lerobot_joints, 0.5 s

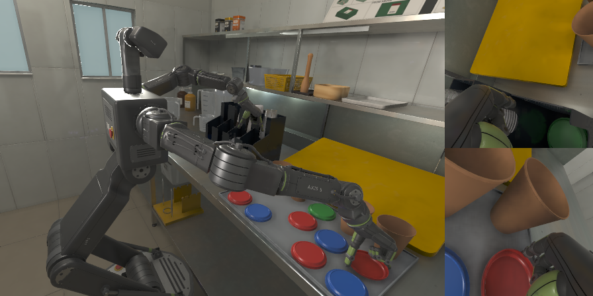R joints 87 84 -104 62 75 -42 21, 418 -741 21, -10 -14 -98, 82 -57 0, 65, tips 15 -7 124, 15 102 125, 6 44 69, -10 40 61, -21 40 55. L joints 113 9 -105 77 90 -57 27, 565 -54 195, 8 17 -98, -75 66 5, 71, tips 15 12 123, 15 -105 124, 6 -43 74, -10 -41 66, -22 -39 60. Torso joints 390. Base. Camera -198 -904 512, 54 76 -36, 83 -55 6
{"right_j1.pos": 87.1, "right_j2.pos": 84.5, "right_j3.pos": -103.7, "right_j4.pos": 62.1, "right_j5.pos": 75.0, "right_j6.pos": -42.1, "right_j7.pos": 20.7, "right_grip.pos": 67, "right_thumb_x.pos": 14.7, "right_thumb_y.pos": -6.9, "right_thumb_z.pos": 124.3, "right_index_x.pos": 15.2, "right_index_y.pos": 101.5, "right_index_z.pos": 125.1, "right_middle_x.pos": 6.2, "right_middle_y.pos": 43.9, "right_middle_z.pos": 68.5, "right_ring_x.pos": -9.9, "right_ring_y.pos": 39.7, "right_ring_z.pos": 61.0, "right_little_x.pos": -21.5, "right_little_y.pos": 39.9, "right_little_z.pos": 55.0, "left_j1.pos": 112.8, "left_j2.pos": 9.2, "left_j3.pos": -105.4, "left_j4.pos": 77.5, "left_j5.pos": 89.8, "left_j6.pos": -57.1, "left_j7.pos": 27.5, "left_grip.pos": 74, "left_thumb_x.pos": 15.2, "left_thumb_y.pos": 12.1, "left_thumb_z.pos": 123.0, "left_index_x.pos": 15.4, "left_index_y.pos": -105.4, "left_index_z.pos": 123.8, "left_middle_x.pos": 6.0, "left_middle_y.pos": -43.5, "left_middle_z.pos": 74.3, "left_ring_x.pos": -9.8, "left_ring_y.pos": -40.5, "left_ring_z.pos": 66.0, "left_little_x.pos": -21.5, "left_little_y.pos": -38.6, "left_little_z.pos": 60.0, "t1.pos": 390.2, "forward.pos": 0.0, "left.pos": 0.0, "turn_left.pos": 0.0}

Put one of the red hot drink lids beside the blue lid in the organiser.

{"right_j1.pos": 91.8, "right_j2.pos": 88.5, "right_j3.pos": -98.9, "right_j4.pos": 70.2, "right_j5.pos": 69.4, "right_j6.pos": -51.3, "right_j7.pos": 22.6, "right_grip.pos": 52, "right_thumb_x.pos": 14.8, "right_thumb_y.pos": -0.3, "right_thumb_z.pos": 125.6, "right_index_x.pos": 15.2, "right_index_y.pos": 95.3, "right_index_z.pos": 126.8, "right_middle_x.pos": 6.2, "right_middle_y.pos": 43.9, "right_middle_z.pos": 65.9, "right_ring_x.pos": -10.0, "right_ring_y.pos": 40.2, "right_ring_z.pos": 59.9, "right_little_x.pos": -21.4, "right_little_y.pos": 40.6, "right_little_z.pos": 53.3, "left_j1.pos": 111.8, "left_j2.pos": 15.9, "left_j3.pos": -103.1, "left_j4.pos": 84.2, "left_j5.pos": 90.7, "left_j6.pos": -54.2, "left_j7.pos": 35.9, "left_grip.pos": 74, "left_thumb_x.pos": 15.4, "left_thumb_y.pos": 12.4, "left_thumb_z.pos": 123.3, "left_index_x.pos": 15.1, "left_index_y.pos": -105.4, "left_index_z.pos": 124.3, "left_middle_x.pos": 6.0, "left_middle_y.pos": -43.5, "left_middle_z.pos": 73.8, "left_ring_x.pos": -9.8, "left_ring_y.pos": -40.6, "left_ring_z.pos": 66.0, "left_little_x.pos": -21.3, "left_little_y.pos": -38.5, "left_little_z.pos": 60.1, "t1.pos": 390.2, "forward.pos": 0.1, "left.pos": 0.0, "turn_left.pos": 0.0}
